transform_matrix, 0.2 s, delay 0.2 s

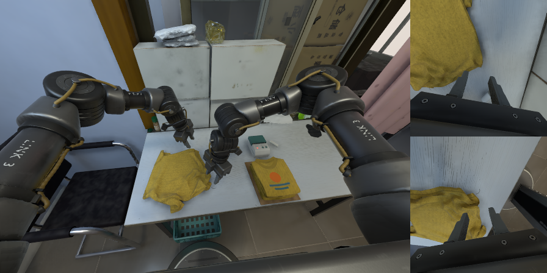R 412 -66 117, -8 15 -99, -86 -51 -1, 44. L 619 24 116, 9 -24 -97, 90 -39 18, 45. Base. Camera 131 -8 648, 70 -7 -71, -9 -100 0
right matrix: 0.501 -0.862 -0.082 0.412 -0.848 -0.508 0.151 -0.066 -0.172 -0.007 -0.985 0.117; gripper: 0.044
left matrix: 0.417 0.904 0.091 0.619 0.890 -0.386 -0.242 0.024 -0.184 0.182 -0.966 0.116; gripper: 0.045
base: 0.000 0.000 0.000

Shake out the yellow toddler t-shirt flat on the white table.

right matrix: 0.608 -0.789 -0.092 0.414 -0.779 -0.614 0.127 -0.065 -0.157 -0.005 -0.988 0.103; gripper: 0.041
left matrix: 0.362 0.930 0.067 0.624 0.913 -0.339 -0.226 0.017 -0.187 0.143 -0.972 0.104
